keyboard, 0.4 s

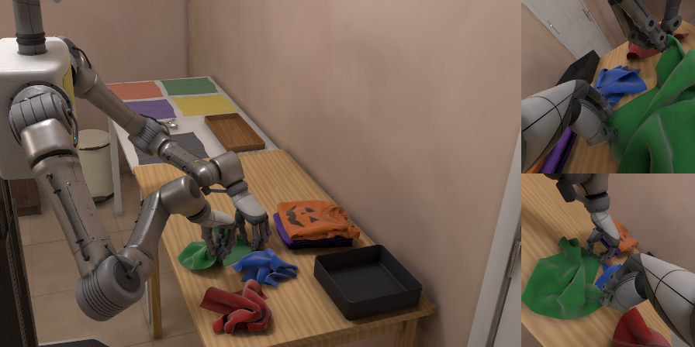R -81 888 1335, 0 100 0, 83 0 56, 0, tips 17 41 135, 25 53 135, 6 53 136, -11 51 132. L 5 949 1467, 5 100 -5, -71 7 70, 21, tips 15 -31 134, 24 -69 135, 7 -68 136, -11 -68 131. Base. Camera 1747, 2 44 90, 100 -4 0

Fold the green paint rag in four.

L> d2 s3 k1 l1 x21 thumb 2 -15 -4 index -1 9 -3 middle 0 6 -2 ring 0 7 0
